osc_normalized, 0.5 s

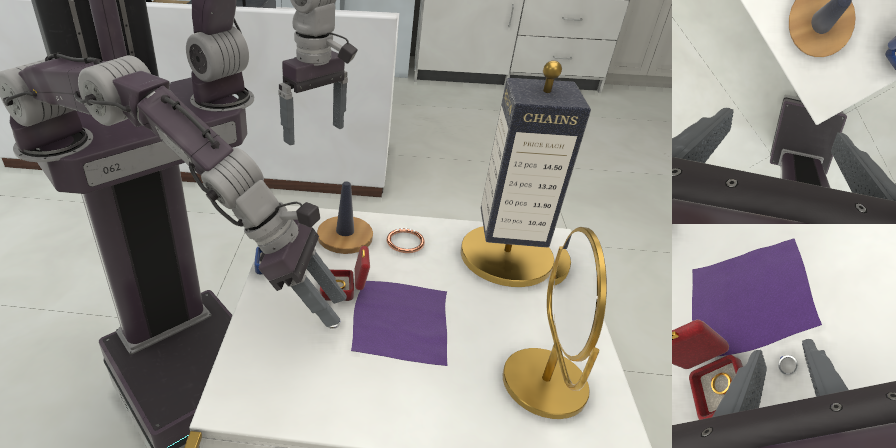R 679 39 40, 43 36 -83, 64 -76 0, 42. L 364 232 168, 0 0 -100, 0 -100 0, 110. Camera 1182 -358 660, -64 51 -58, 61 79 2

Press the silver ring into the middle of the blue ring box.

[0.018, 0.011, -0.127, 0.000, 0.000, 0.000, 0.23, 0.000, 0.000, 0.000, 0.000, 0.000, 0.000, -1.00]
